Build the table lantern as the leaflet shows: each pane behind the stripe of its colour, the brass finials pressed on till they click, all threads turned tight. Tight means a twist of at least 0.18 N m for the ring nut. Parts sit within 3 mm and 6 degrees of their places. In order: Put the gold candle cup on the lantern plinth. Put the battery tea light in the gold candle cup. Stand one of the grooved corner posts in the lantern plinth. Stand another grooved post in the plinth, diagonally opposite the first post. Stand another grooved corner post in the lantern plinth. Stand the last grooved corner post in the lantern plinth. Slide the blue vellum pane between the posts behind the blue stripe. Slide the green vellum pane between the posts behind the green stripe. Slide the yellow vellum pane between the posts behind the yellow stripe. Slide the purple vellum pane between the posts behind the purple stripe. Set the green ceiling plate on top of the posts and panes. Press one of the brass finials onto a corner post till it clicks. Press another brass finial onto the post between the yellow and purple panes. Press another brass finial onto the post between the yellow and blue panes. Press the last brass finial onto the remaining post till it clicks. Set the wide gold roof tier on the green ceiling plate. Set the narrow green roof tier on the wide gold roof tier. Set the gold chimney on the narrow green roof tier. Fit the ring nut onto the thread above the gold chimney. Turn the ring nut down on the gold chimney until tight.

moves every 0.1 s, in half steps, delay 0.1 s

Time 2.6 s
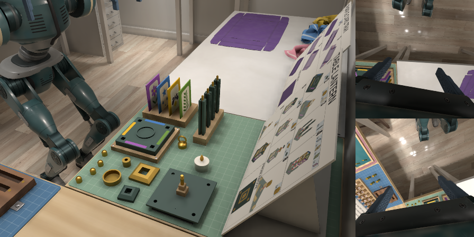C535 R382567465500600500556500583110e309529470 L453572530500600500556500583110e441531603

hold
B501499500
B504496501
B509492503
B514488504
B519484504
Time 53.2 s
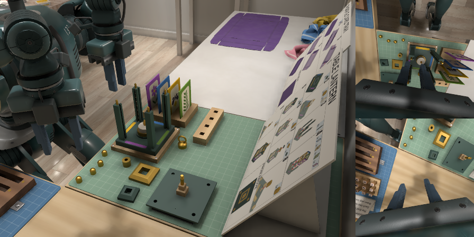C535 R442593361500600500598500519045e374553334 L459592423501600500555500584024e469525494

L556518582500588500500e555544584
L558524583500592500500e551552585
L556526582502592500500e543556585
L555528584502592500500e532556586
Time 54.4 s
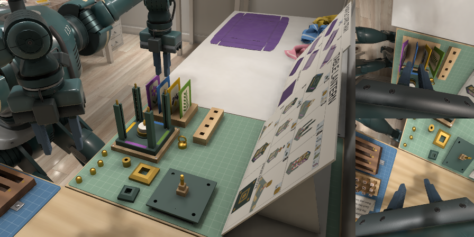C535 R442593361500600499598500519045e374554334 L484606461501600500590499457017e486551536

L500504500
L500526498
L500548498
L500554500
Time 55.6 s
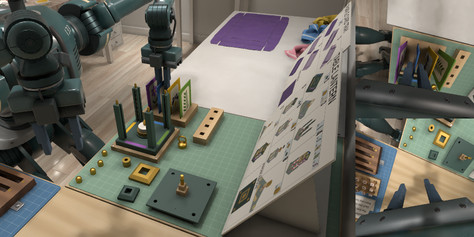C535 R442593361500600499598500519045e374553334 L484617461501600500590499457010e488556535

L500500500500500500497
hold
L500500500500500500497
hold
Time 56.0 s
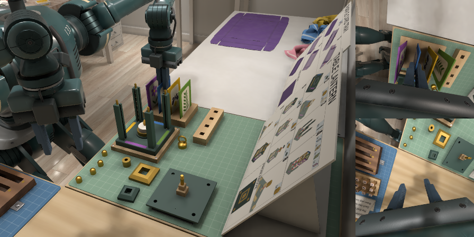C535 R442593361500600499598500519045e374553334 L484617461501600500590499457004e489556535

hold
hold
L500476500
L500450500500500500506e488476505
L500428500e484468504
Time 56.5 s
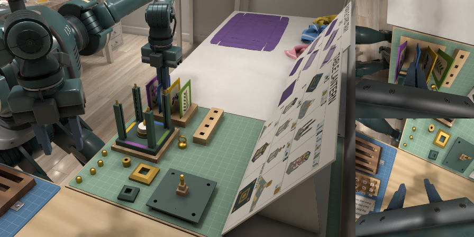C535 R442593361500600499598500519045e374554334 L484617461501600500590499457002e488555535

L500410498500496500500e484464500
L499398489500480500500e480454489
L493394478500462500500e478446474
L488414464500438500500e479446460
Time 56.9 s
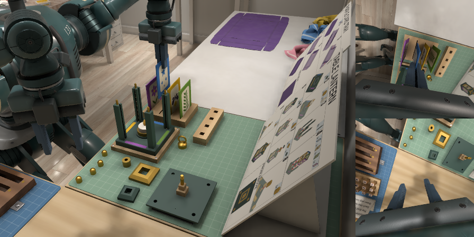C535 R442593361500600499598500519045e374553334 L484596460501600500593499463002e484547535

L487438453500418500500e479448451
L486460449500412500500e478452449
L485470447500410500500e473454450
L486474449500410500500e473458452
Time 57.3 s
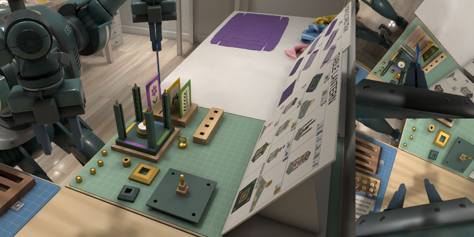C535 R442593361500600499598500519045e374553334 L481581450501600500598499518002e480535525

L486476449498408500500e471460451
L486482451498412500500e468466455
L486488455498420500500e469470457
L491504471500446500500e483482471
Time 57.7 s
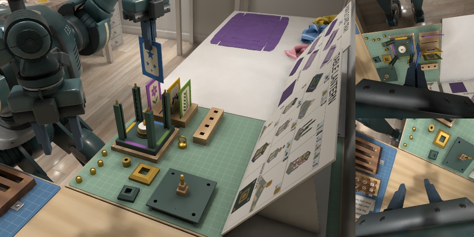C535 R442593361500600499598500519045e374554334 L478576439501600500565499576002e473527514

L497518487500476500500e497496489
L500516498500492500500
hold
L498500500
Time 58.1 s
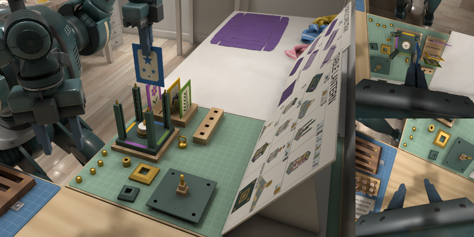C535 R442593361500600499598500519045e374553334 L477578435501600500543499590002e471524510

hold
hold
L500504502
L498508501
L498510501
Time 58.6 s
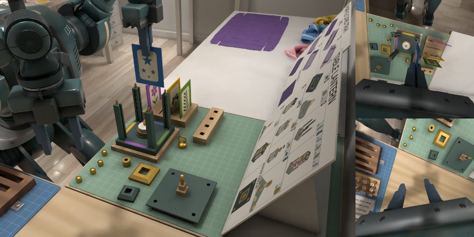C535 R442593361500600499598500519045e374553334 L477579435501600500543499590002e471525510

L500510500
L500510500
L500512500
L500512500
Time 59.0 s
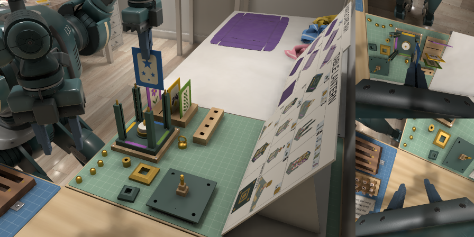C535 R442593361500600499598500519045e374553334 L476581435501600500543499590002e472525510

L500512500
L500510500
L500510500
L500510500
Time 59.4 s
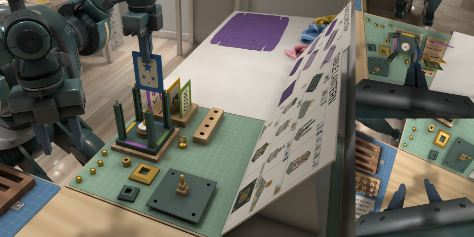C535 R442593361500600499598500519045e374553334 L476583435501600500543499590002e472526510

L500510500
hold
hold
L500500500
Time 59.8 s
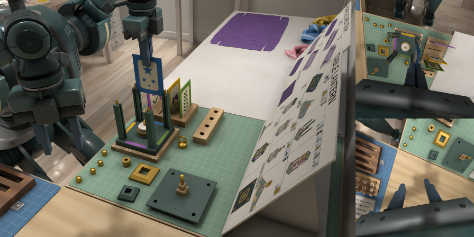C535 R442593361500600499598500519045e374553334 L476585435501600500543499590002e473526510

hold
hold
L500520500
L500540500e506506500
L500552500e507508498
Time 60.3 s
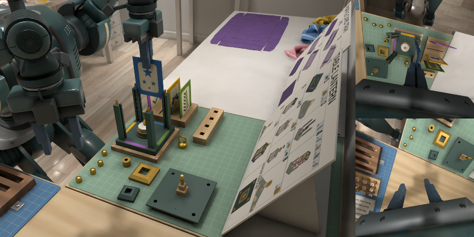C535 R442593361500600499598500519045e374553334 L476588435501600500543499590002e473527510

L500554500e511510497
L500556500e514514495
L500556500e514514493
L498554500e512514493
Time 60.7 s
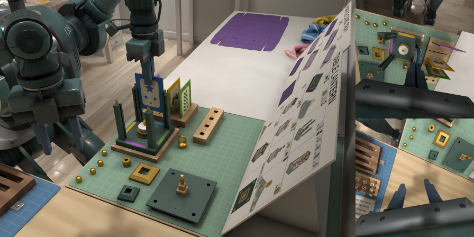C535 R442593361500600499598500519045e374554334 L476601435501600500543499590002e476529508

L500550500e511512490
L500538500
L500524500500500500510
L500512500500500500509
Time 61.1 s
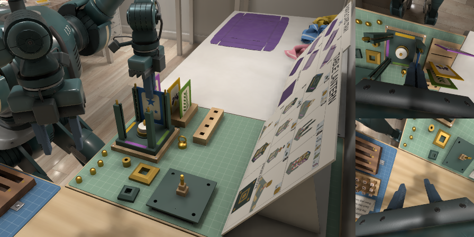C535 R442593361500600499598500519045e374554334 L476610435501600500543499590002e478532506

hold
hold
hold
hold
L500474500
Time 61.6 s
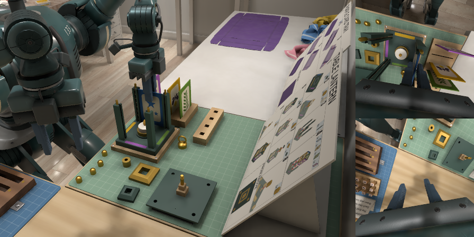C535 R442593361500600499598500519045e374554334 L476611435501600500543499590011e479532506

L501448502500502500500
L509430506500516500500
L517428513500534500500e495494528
L532454522500558500500e508510533
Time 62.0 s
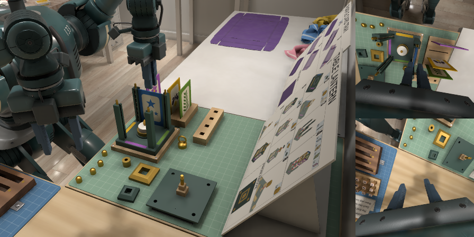C535 R442593361500600499598500519045e374554334 L477601436501600500548499588011e477531509

L542488531500578502506e526530537
L549510535500586502500e532540537
L549516535500588500500e529542534
L547516535500588498500e525542531
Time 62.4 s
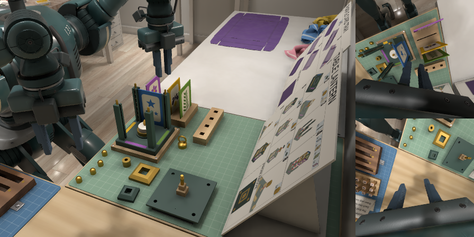C535 R442593361500600499598500519045e374553334 L487597443500600499590500544017e481536517

L547518535500588498500e521540530
L547520533500588500500e517536529
L546524532500584500500
L531528524500560498500
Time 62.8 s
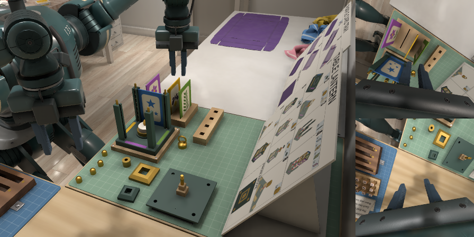C535 R442593361500600500598500519045e374554334 L497601451500600499598500480017e486545524

L517530515500534498500
L505520503500516500500
L502506500
hold
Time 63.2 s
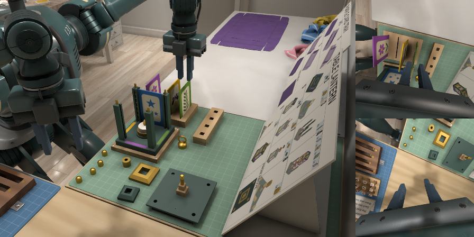C535 R442593361500600499598500519045e374554334 L501606453500600499590499457017e488550528

hold
L498526500
L498552500
L500556500
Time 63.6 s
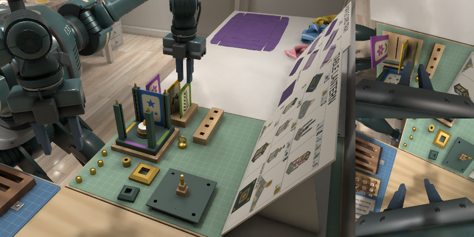C535 R442593361500600499598500519045e374554334 L500609453500600500590500457017e489551527

L500544500e505510497
L500524500
hold
hold
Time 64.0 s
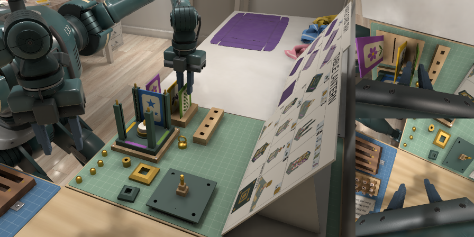C535 R442593361500600499598500519045e374554334 L501617453500600500590499457017e490554527

L500500500500500500496
hold
hold
L500500500500500500497
hold
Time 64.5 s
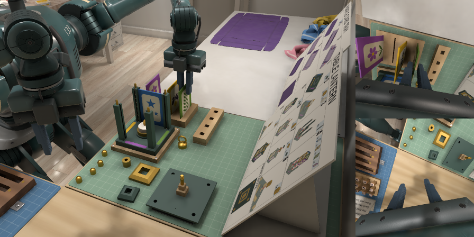C535 R442593361500600499598500519045e374554334 L501617453500600499590499457013e490554527

L500500500500500500497
hold
L500500500500500500497
hold
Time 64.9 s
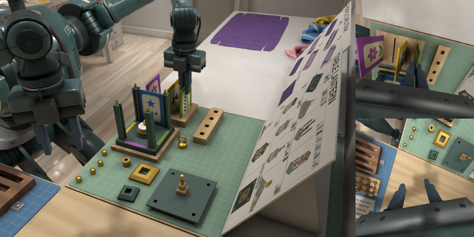C535 R442593361500600499598500519045e374554334 L501617453500600499590499457004e490554527

hold
hold
hold
L500476500500500500506
L500446500
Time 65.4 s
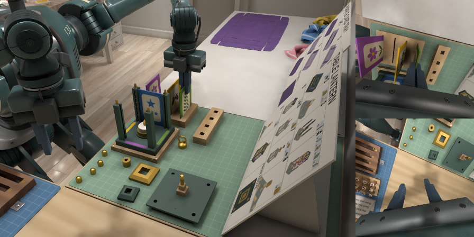C535 R442593361500600499598500519045e374554334 L501617453500600500590500457002e490554527

L500418500
L500398498e481460495
L498386493e479452486
L492382483e478452474
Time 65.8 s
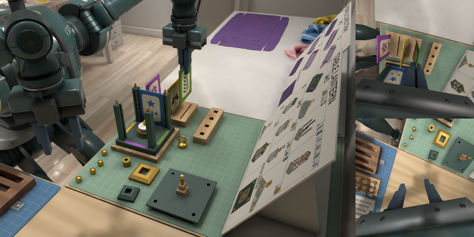C535 R442593361500600499598500519045e374554334 L500597453500600499590499457002e487548527

L476392457e480452450
L462414431e481456427
L451440409e479462410
L443464397e477472402
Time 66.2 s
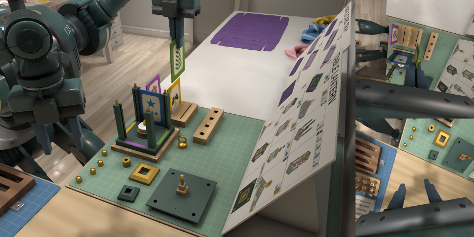C535 R442593361500600499598500519045e374553334 L494576442500600500590500457002e483538517

L440484394e475482401
L444504403e478492414
L467526442e493504453
L490536481e506510491
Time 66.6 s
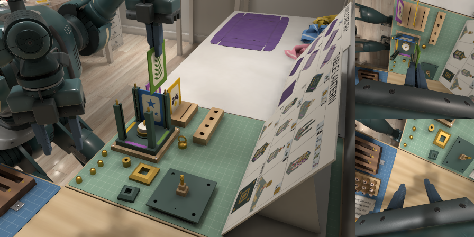C535 R442593361500600499598500519045e374553334 L482574420500600500590500457002e478533495

L501526502
hold
hold
hold
hold
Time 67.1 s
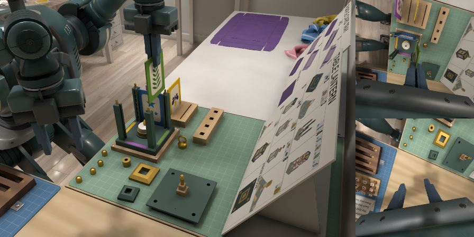C535 R442593361500600499598500519045e374553334 L482578420500600500590500457002e479535494

L500504500
L500510500
L500512500
L500510500
L500510502
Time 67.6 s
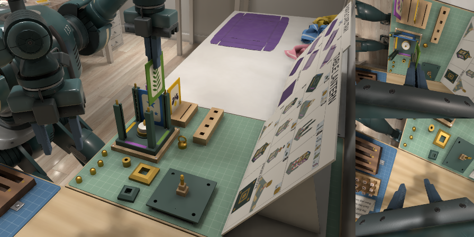C535 R442593361500600499598500519045e374553334 L482580420500600500590499457002e479535494

L500512502
L500512500
L500510500
L500510500
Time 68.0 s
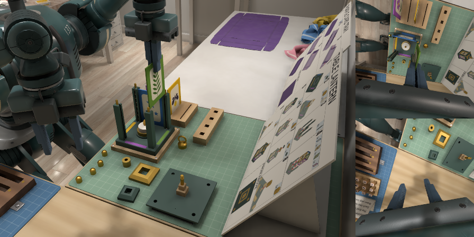C535 R442593361500600499598500519045e374553334 L482582420500600500590500457002e480536495

L500512500
L500512500
L500510500
hold
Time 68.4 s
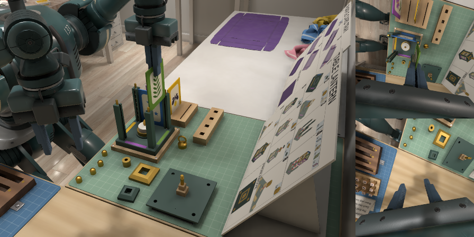C535 R442593361500600499598500519045e374553334 L482585420500600500590500457002e481537495

hold
hold
L500520500
L500540500e505510503
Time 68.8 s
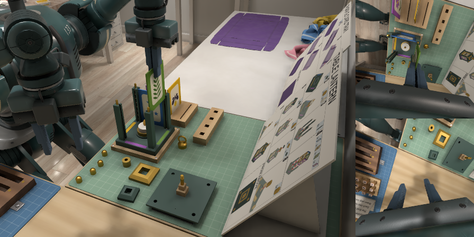C535 R442593361500600499598500519045e374553334 L482586420500600499590499457002e481537495

L500552500e507512504
L498552500e512516503
L500556500e514518501
L500556500e513518499
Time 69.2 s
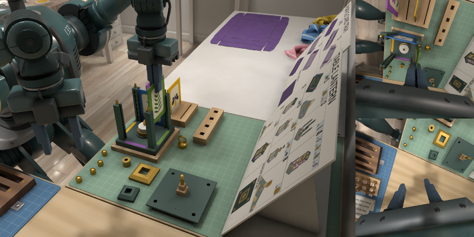C535 R442593361500600499598500519045e374554334 L482597420500600500590499457002e483540495

L500554500e513520499
L500550500e511518499
L500540500
L500526500500500500510
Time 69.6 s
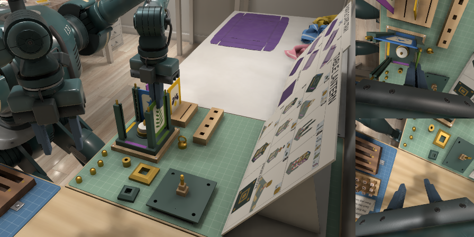C535 R442593361500600499598500519045e374553334 L482607420500600500590499457002e486545495

L498512501500500500509
hold
hold
hold
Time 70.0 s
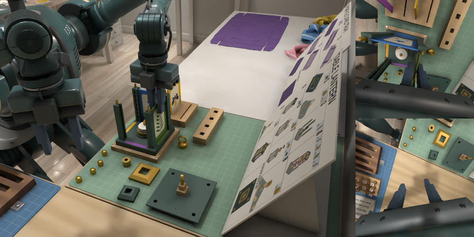C535 R442593361500600499598500519045e374553334 L482611420500600500590500457011e487546494

hold
L502470499
L503440503
L508428527e488472532
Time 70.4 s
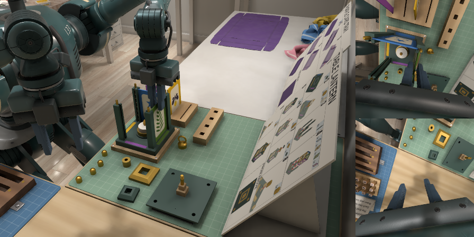C535 R442593361500600500598500519045e374553334 L482607420500600499590499457011e486545495

L517434556e492472558
L526466587e503490587
L532502609500500500506e512510608
L534526618e509522614
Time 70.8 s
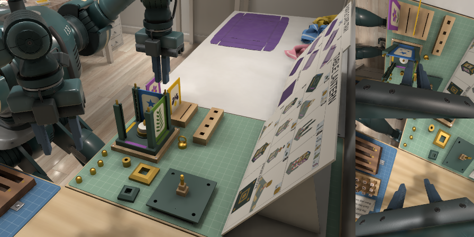C535 R442593361500600500598500519045e374554334 L485596432501600499590499457011e485541507

L533532614e501528610
L523536580
L514536549
L505524520
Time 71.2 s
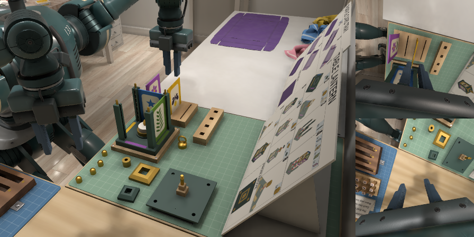C535 R442593362500600499598500519045e374554334 L492604455501600499591499458017e486546530

hold
L500500500502500500500
L500500500
L500504500
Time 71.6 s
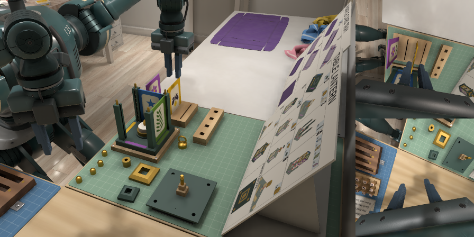C535 R442593361500600500598500519045e374554334 L492605457500600500591499457017e486548532

L500526500
L500550500
L500554500
L500544500e507510498
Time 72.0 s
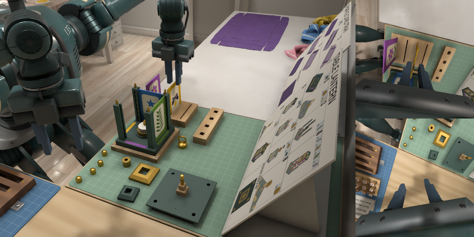C535 R442593361500600499598500519045e374554334 L492613457500600500590500457017e487551532

L500524500
L500508500
hold
L500500500500500500496
